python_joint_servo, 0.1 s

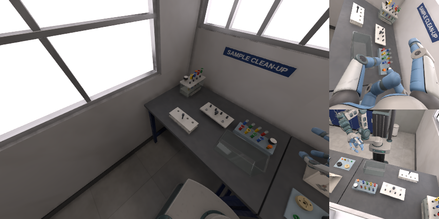R joints 81 -45 -5 120 -68 30 62, 464 -97 317, 54 60 -60, 74 -68 -1, 29, tips 0 -24 157, 94 0 158, 0 24 158, 24 0 98. Torso joints 584. Base. Camera -2 215 733, 49 44 -76, 67 -74 0
arm.servo_j([1.418, -0.787, -0.094, 2.096, -1.186, 0.532, 1.084])
arm.gripper.move(0.029)
arm.move_thumb(0.000, -0.024, 0.157)
arm.move_index(0.094, 0.000, 0.158)
arm.move_middle(0.000, 0.024, 0.158)
arm.move_ring(0.024, 0.000, 0.098)
torso.move(0.584)
base.move(0.000, 0.000, 0.000)

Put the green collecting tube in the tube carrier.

arm.servo_j([1.418, -0.787, -0.095, 2.097, -1.184, 0.532, 1.084])
arm.move_index(0.093, 0.000, 0.157)
arm.move_middle(0.000, 0.025, 0.157)
arm.move_ring(0.023, 0.000, 0.098)
base.move(0.010, 0.000, -0.046)
